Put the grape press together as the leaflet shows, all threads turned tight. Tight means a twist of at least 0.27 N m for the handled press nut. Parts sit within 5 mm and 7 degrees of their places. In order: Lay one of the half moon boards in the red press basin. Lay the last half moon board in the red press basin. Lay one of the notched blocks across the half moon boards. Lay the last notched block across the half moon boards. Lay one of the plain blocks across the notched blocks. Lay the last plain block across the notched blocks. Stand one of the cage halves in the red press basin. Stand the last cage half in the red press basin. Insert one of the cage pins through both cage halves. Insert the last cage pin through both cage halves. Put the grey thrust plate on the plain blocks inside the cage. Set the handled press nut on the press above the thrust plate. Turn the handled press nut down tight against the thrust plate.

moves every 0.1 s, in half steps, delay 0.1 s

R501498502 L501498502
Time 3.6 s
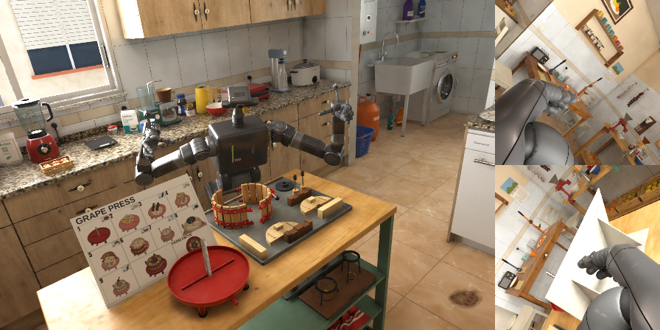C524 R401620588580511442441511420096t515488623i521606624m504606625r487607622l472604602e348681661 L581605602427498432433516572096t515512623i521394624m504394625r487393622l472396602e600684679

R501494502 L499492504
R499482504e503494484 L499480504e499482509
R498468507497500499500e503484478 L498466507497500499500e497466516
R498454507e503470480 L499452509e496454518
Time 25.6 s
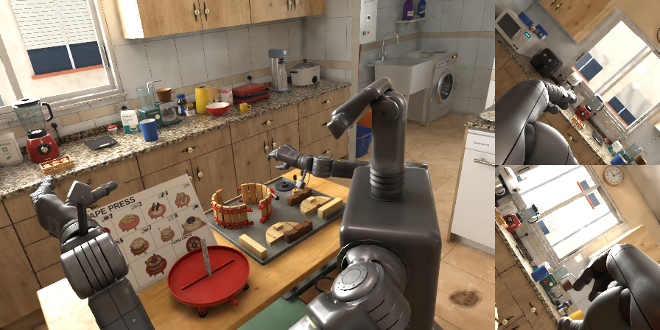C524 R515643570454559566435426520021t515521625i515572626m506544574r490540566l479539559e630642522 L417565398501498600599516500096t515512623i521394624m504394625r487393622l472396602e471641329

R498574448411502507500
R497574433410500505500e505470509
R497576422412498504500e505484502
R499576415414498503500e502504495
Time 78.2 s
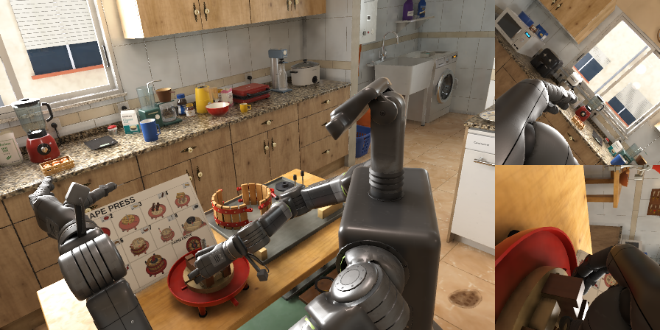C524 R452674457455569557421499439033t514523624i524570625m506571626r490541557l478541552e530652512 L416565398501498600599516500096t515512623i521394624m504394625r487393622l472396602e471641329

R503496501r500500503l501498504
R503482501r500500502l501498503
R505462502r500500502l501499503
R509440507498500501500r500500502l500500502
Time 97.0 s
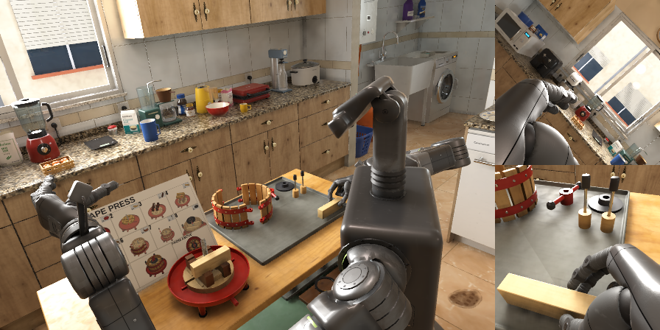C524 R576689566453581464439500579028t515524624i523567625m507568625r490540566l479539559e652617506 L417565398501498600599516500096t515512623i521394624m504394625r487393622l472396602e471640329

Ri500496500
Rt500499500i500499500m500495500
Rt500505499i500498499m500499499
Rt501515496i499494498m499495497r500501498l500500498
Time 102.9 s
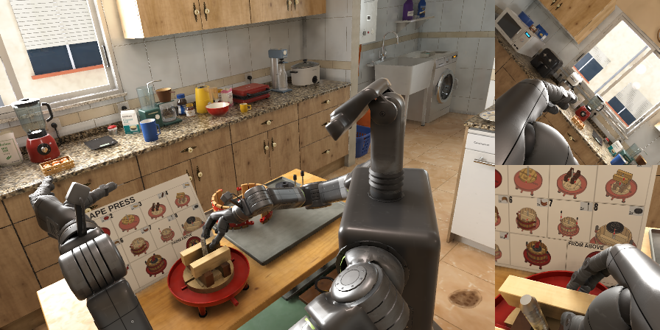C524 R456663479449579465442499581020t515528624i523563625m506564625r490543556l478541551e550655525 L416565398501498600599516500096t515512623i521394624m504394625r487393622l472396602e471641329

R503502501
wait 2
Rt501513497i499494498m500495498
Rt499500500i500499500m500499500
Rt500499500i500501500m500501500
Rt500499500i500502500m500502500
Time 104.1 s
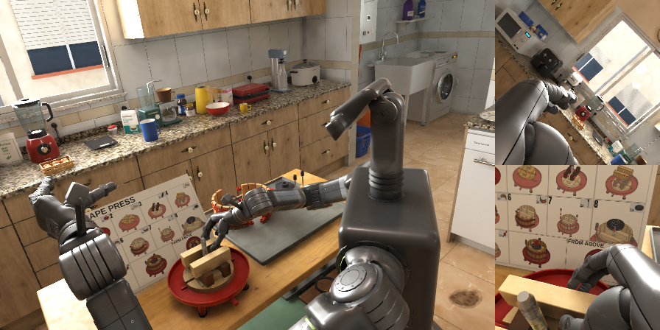C524 R455665479449578465442499581031t515523624i523569625m506569625r490542557l478541552e550656525 L416566398501498600599516500096t515512623i521394624m504394625r487393622l472396602e471641329

Rr500499503
R502490499r500500502l500500503
R503474501r500500502l500500502
R509460512500506500500r500500502l500500502
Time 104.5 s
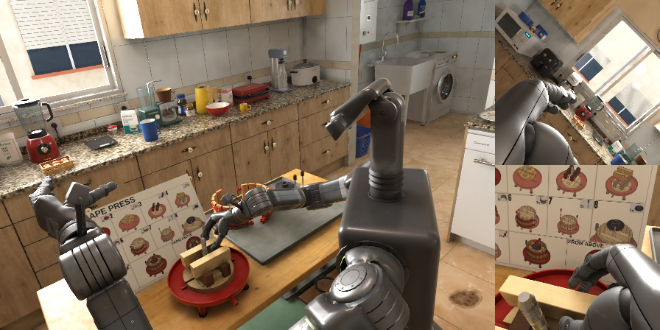C524 R455664479449579465442499581033t515522624i523571625m506571625r490541562l479539557e550656525 L416565398501498600599516500096t515512623i521394624m504394625r487393622l472396602e471641329

R520456531497514499500t500501500r500500502
R532462554497524497500r500500502e511478519
R543474572496534495500e521478524
R548486580495538493500l501500501
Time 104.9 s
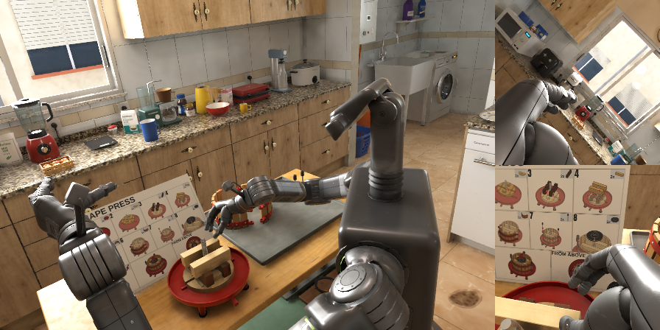C524 R460656487446579470452501588033t515523624i523571625m506571625r490541565l478539559e550653527 L416565398501498600599516500096t515512623i521394624m504394625r487393622l472396602e471641329

R549494582494540494500r500499501
R546500581494540496500
R546502581494540496500
R548502580494538496500e538488518
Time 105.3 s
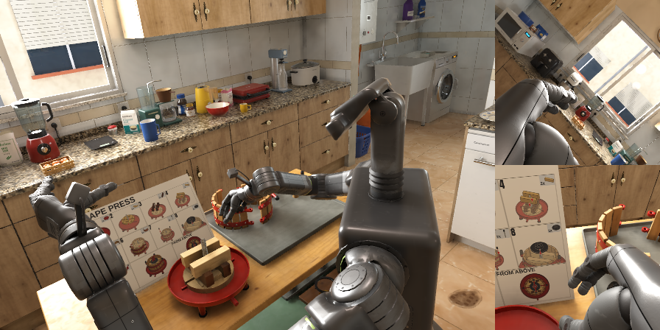C524 R469655504442580482479506598032t515523624i523571625m506571625r490540566l479539560e557651531 L416565398501498600599516500096t515512623i521394624m504394625r487393622l472396602e471641329

R549502582494540496500e539484520
R547502583494540496500
R546504581494538496500
R546502581494538496500
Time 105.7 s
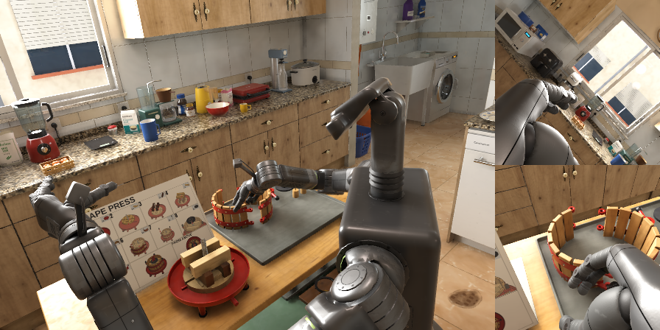C524 R478656522442581495507511599032t515523624i523571625m506571625r490540566l479539560e565648535 L416565398501498600599516500096t515512623i521394624m504394625r487393622l472396602e471641329

R547500583493540498500
R547502583493540498500e534486511
R546502581493540498500e532484512
R546500581494540500500e529486511
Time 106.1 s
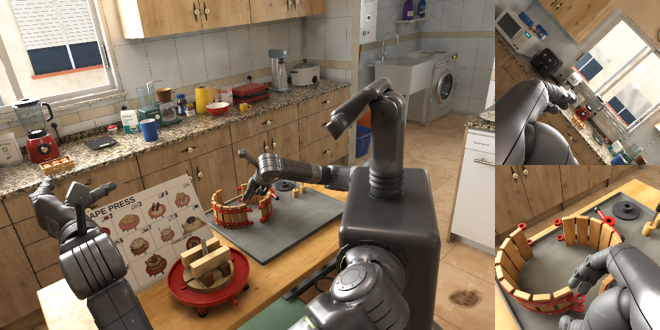C524 R487657539443582507534516593032t515523624i523571625m506571625r490540566l479539560e572646537 L416565398501498600599516500096t515512623i521394624m504394625r487393622l472396602e471641329

R546502581494540500500e526488508
R546502581494540500500e524488506
R546500579494540502500
R546506581492540503500
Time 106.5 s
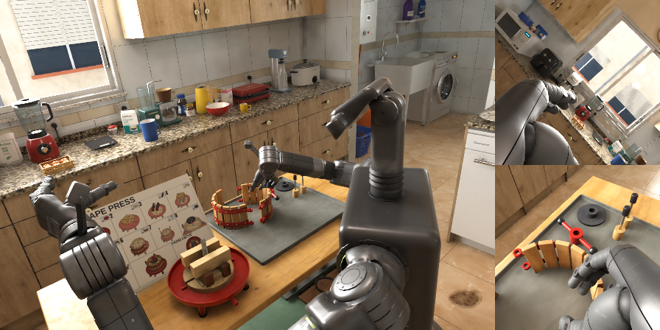C524 R495658554446583517555520581032t515523624i523571625m506571625r490540566l479539560e578643539 L416565398501498600599516500096t515512623i521394624m504394625r487393622l472396602e471641329

R546512581492538503500
R540524571494534502500
R533536556496528501500
R522542537498520501500
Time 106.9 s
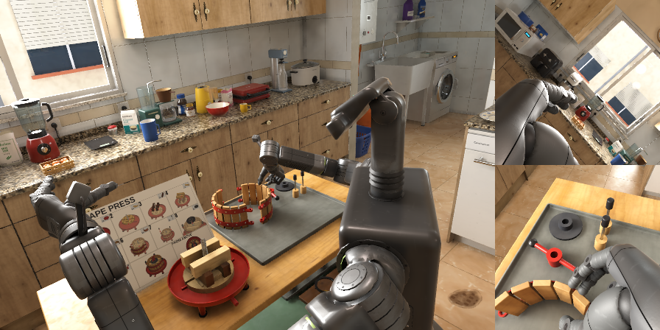C524 R505662573451583527576525560032t515523624i523571625m506571625r490540566l479539560e581643539 L416565398501498600599516500096t515512623i521394624m504394625r487393622l472396602e471641329

R511538517e510504498
R504526505
hold
hold
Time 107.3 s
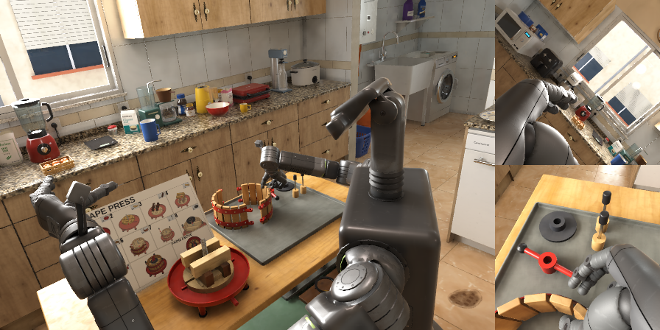C524 R507669577453583530579525555032t515523624i523571625m506571625r490540566l479539560e584644539 L416565398501498600599516500096t515512623i521394624m504394625r487393622l472396602e471641329

hold
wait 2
R499496496
hold
hold
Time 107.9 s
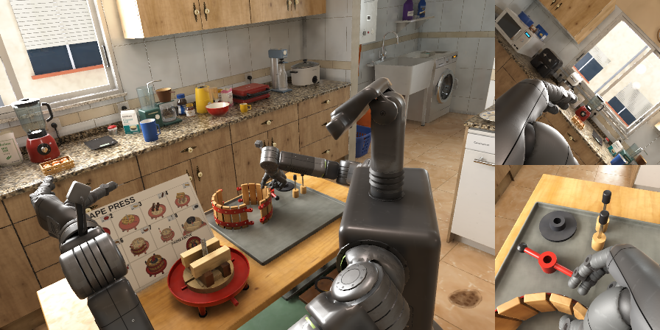C524 R507669577453583530579525555032t515523624i523571625m506571625r490540566l479539560e583644539 L416565398501498600599516500096t515512623i521394624m504394625r487393622l472396602e471641329

hold
R501508497500502500500
R501518497t501505499i500498499m500498499l500500499
R501528497t500501500i500498500m500499500l500499500
R502528499t500504500m500498500l500500499
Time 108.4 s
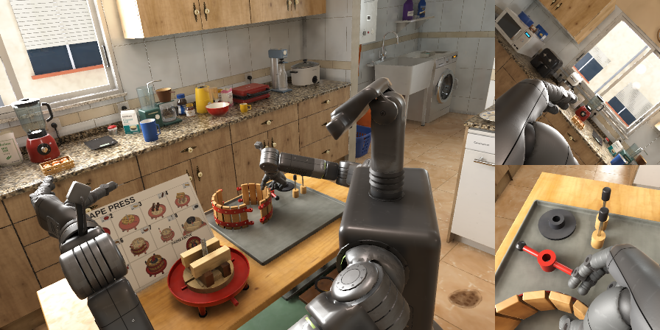C524 R507670576453583530580525555032t515523624i523571625m506571625r490540566l479539560e583645538 L416565398501498600599516500096t515512623i521394624m504394625r487393622l472396602e471641329

R502526499t500506499i500497500m500497500r500501498l500500498
R502516499t500499500i501500500m500500501r500500501l500500501
R499506498m500501500r500500501l500500501
Ri500502500
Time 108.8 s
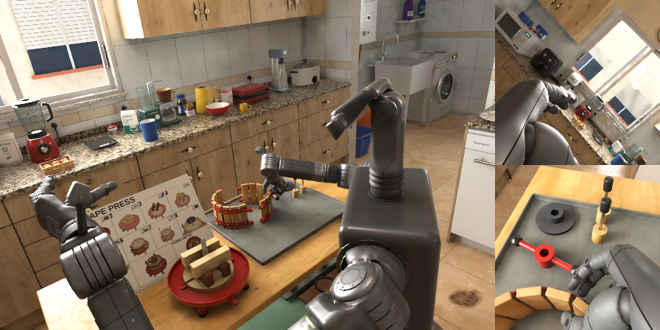C524 R507676576453583530580525555024t515529624i523568625m506568625r490541565l479539558e584647537 L416565398501498600599516500096t515512623i521394624m504394625r487393622l472396602e471641329

R501498497
hold
Rt500502500i500498500m500498500
Rt500505500i500496500m500496500
Ri500496500m500496500
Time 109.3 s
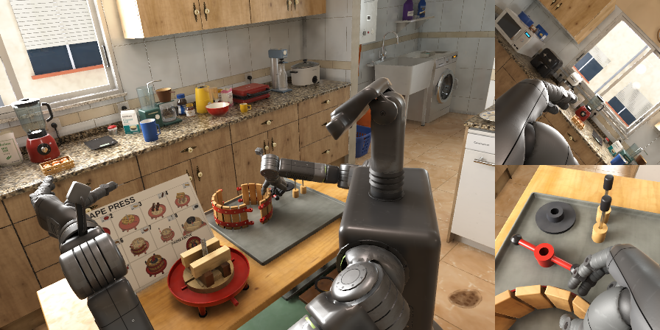C524 R507677576453583530580525555029t515525624i523569625m506569625r490540566l479539560e584647537 L416565398501498600599516500096t515512623i521394624m504394625r487393622l472396602e471641329

Rt500504500i500496500m500496500
Rt500503500i500496500m500496500
Rt500503500i500496500m500496500
Rt500503500i500496500m500496500
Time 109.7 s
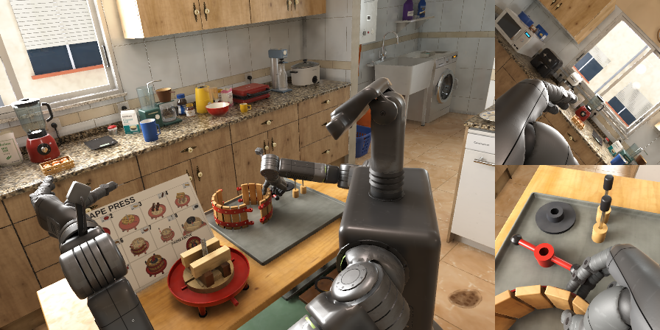C524 R507677576453583530580525555019t515530624i524564625m506564625r490540566l479539560e584647537 L416565398501498600599516500096t515512623i521394624m504394625r487393622l472396602e471641329

Rt500503500i500496500m500496500
Rt500504500i500495500m500496500
Ri500495500m500498500
Rt500504500i500495500m500501500
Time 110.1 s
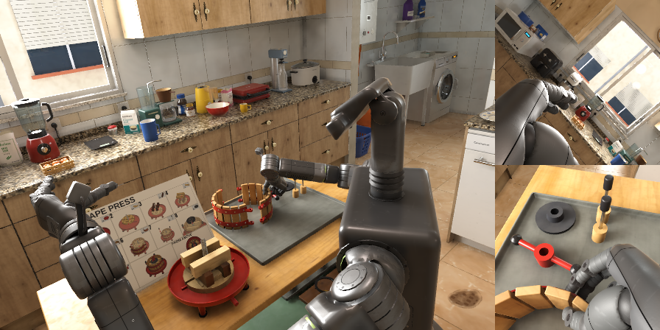C524 R507677576453583530580525555011t515534624i524559625m506560625r490540566l479539560e584647537 L416565398501498600599516500096t515512623i521394624m504394625r487393622l472396602e471641329

Rt500502499i500499499m500498499
Rt500506498i499497498m500496498r500500498l500500498
Rt501507497r500500497l501500497
R500496500i499496499
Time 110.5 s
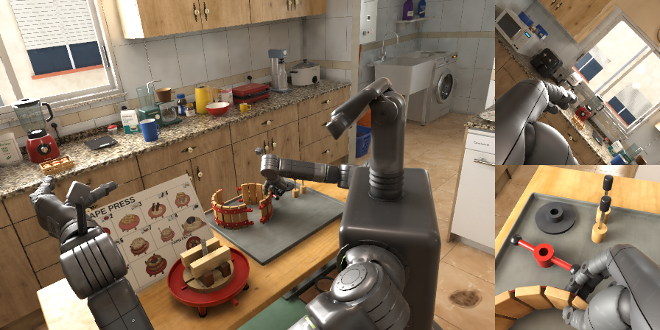C524 R507677576453583530580525554008t515535624i524558625m506559625r490540566l479539559e584647537 L416565398501498600599516500096t515512623i521394624m504394625r487393622l472396602e471641329

R501486497r500500497l501501497
R501472497t500505499r500500497
R499450498t501506499m500496499l500500498
R492434501501496502500t502508498m500495498r500500497l500500498
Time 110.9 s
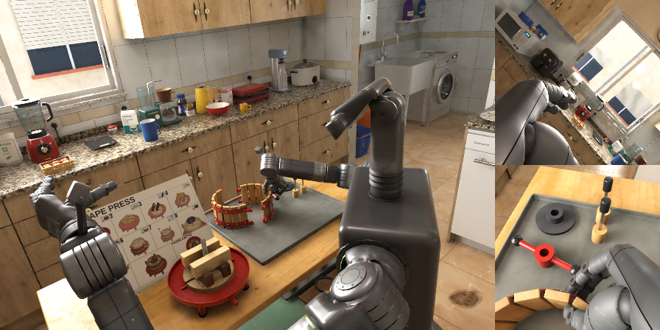C524 R507675576453583530580525555007t515536623i524557625m506559625r490540562l479540556e584646538 L416565398501499600599516500096t515512623i521394624m504394625r487393622l472396602e471641329

R473418501501488502500t503510497m499493498l500500498
R451412501500480500500t503510497i500498499m499493497r500501497l500501498
R438406499498478501500r500501497l500501498e439470509
R436404500500476500500l500501498e434464507
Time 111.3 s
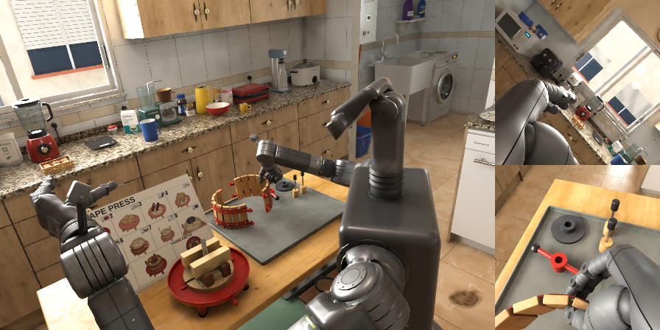C524 R503662577451583528577525559007t514536624i523556625m506560626r490540559l479540554e577643539 L416565398501498600599516500096t515512623i521394624m504394625r487393622l472396602e471641329

R431404497501474502500r499501498e433462503
R425414493501470502500
R419420489501468502500
R416424486501466502500r500502499l500501499
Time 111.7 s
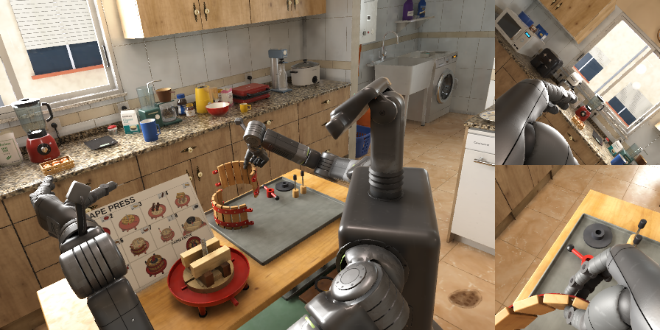C524 R488644576447583518565525572007t514536624i524556625m506559625r490541557l478541551e563635540 L416565398501498600599516500096t515512623i521394624m504394625r487393622l472396602e471641329

R416424479501466502500
R417424475501466502500
R418424468501466502500
R423426462500466500500
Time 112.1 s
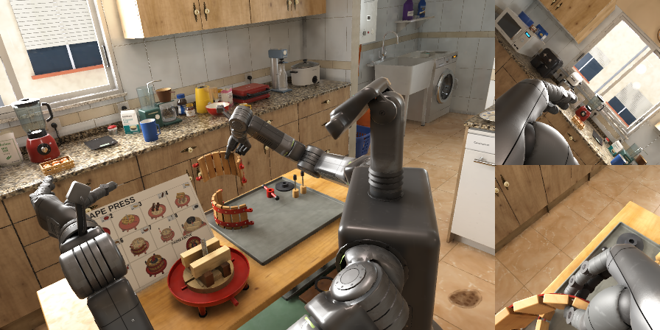C524 R468627572444583504543525586007t514536624i524556625m506559625r490543556l478542550e548626537 L416565398501498600599516500096t515512623i521394624m504394625r487393622l472396602e471641329

R424426455501466502500
R427426450501466502500
R432430442499466503500
R436434434498464501500
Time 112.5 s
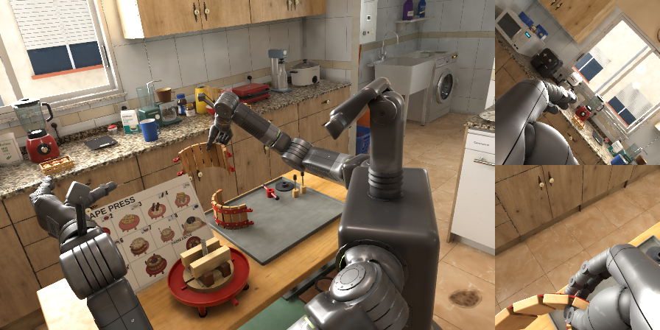C524 R452613563445583490521525594007t514536624i524556625m506559625r490543556l478542550e535615531 L416565398501498600599516500096t515512623i521394624m504394625r487393622l472396602e471641329

R441458426501464502500e464464471
R447482417501462502500
R455510412500462500500
R463528409498462501500
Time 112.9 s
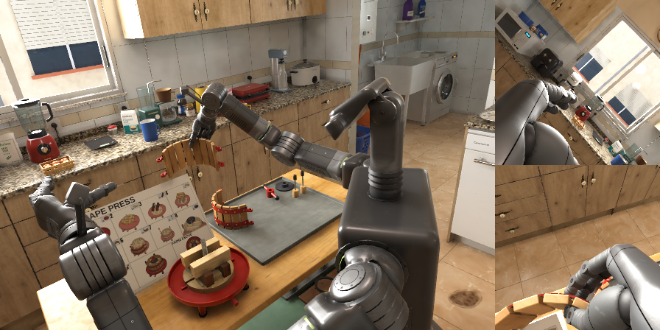C524 R439605547449583477496525597007t514536624i524556625m506559625r490543556l478542550e526608524 L416566398501498600599516500096t515512623i521394624m504394625r487393622l472396602e471641329

R474548411498464501500
R481560413499466503500t504509497m500492497
R490566414500466500500
R496568412500466500500
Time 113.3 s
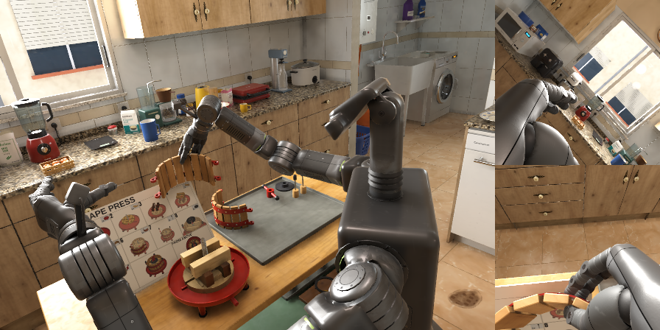C524 R433614528457583464472525593007t515536624i524556625m506559625r490543556l478542550e524617521 L416566398501498600599516500096t515512623i521394624m504394625r487393622l472396602e471641329

R500566413498466501500e509556497
R504568411498466501500e511554496
R509564414498466501500
R513564417498466501500
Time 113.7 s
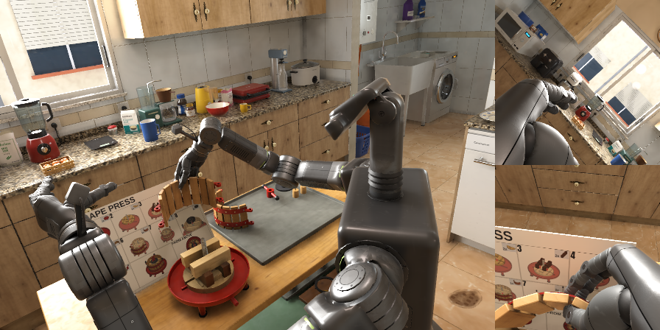C524 R433627512465583456453525584007t516536624i524556625m507559626r490543556l478542550e526629521 L416565398501498600599516500096t515512623i521394624m504394625r487393622l472396602e471641329

R514556427499470498500
R515546441499476498500
R512530457500482500500
R509522471498488501500
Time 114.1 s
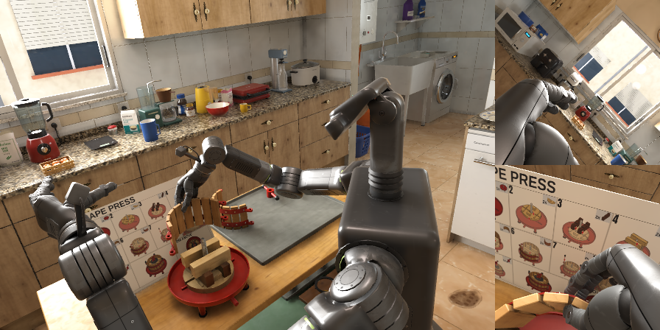C524 R435640496476583450435525572007t516536624i524556625m507559626r490543556l478542550e527638519 L416565398501498600599516500096t515512623i521394624m504394625r487393622l472396602e471641329

R505508485
hold
hold
hold
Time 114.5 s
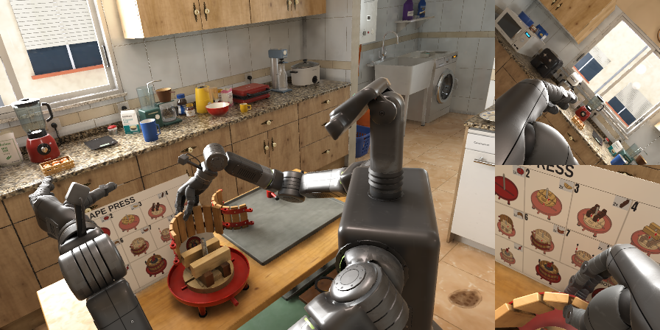C524 R436644490479583448430525567007t516536624i524556625m507559626r490543556l478542550e528641518 L416565398501498600599516500096t515512623i521394624m504394625r487393622l472396602e471641329

hold
hold
R506496504
hold
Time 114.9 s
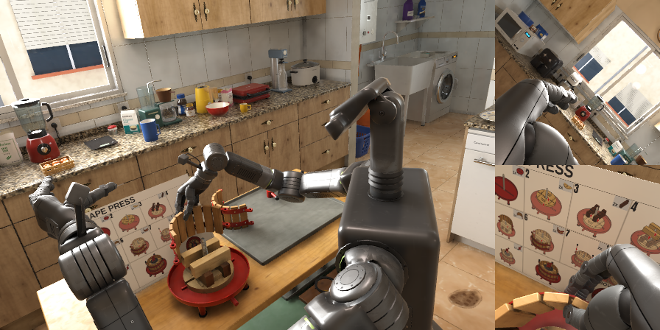C524 R436644490479583448430525567007t516536624i524556625m507559626r490543556l478542550e528641518 L416565398501498600599516500096t515512623i521394624m504394625r487393622l472396602e471641329

hold
hold
R503486501
R503480501499502503500
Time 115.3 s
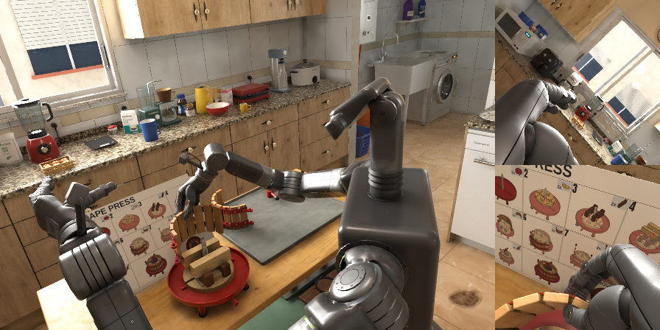C524 R437644490479583448430525567007t516536624i524556625m507559626r490543556l478542550e529641518 L416565398501498600599516500096t515512623i521394624m504394625r487393622l472396602e471641329

R503484501496508508500
R503498501495512510500
R503508501495514510500
R501508502495512510500
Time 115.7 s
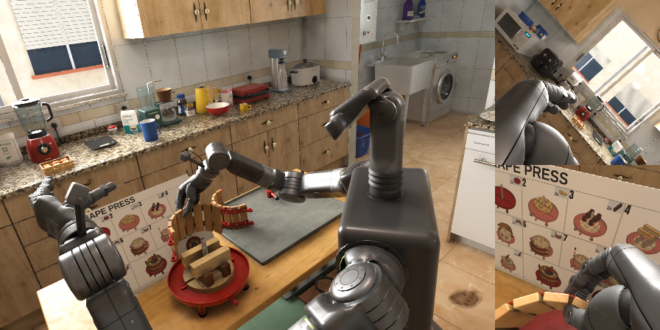C524 R436642491475581447432524569007t516536624i524556625m507559626r490543556l478542550e529642519 L416565398501498600599516500096t515512623i521394624m504394625r487393622l472396602e471641329

R501506502495510510500
R503504501496506508500
Ri499498500m499492496
hold
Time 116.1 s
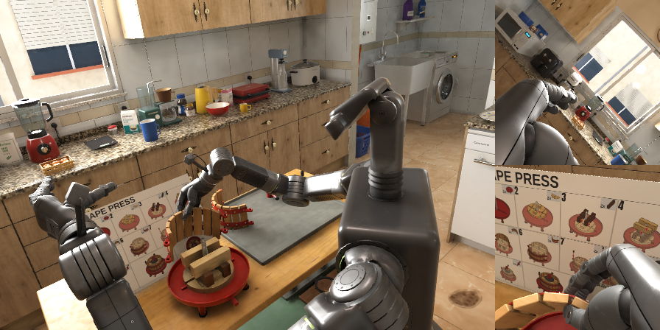C524 R436644491464577447436521574007t516536624i524556625m507559626r490543556l478542550e532646518 L416566398501498600599516500096t515512623i521394624m504394625r487393622l472396602e471641329

hold
R504506501499502498500
R506518498499504496500
R508528497499504492500
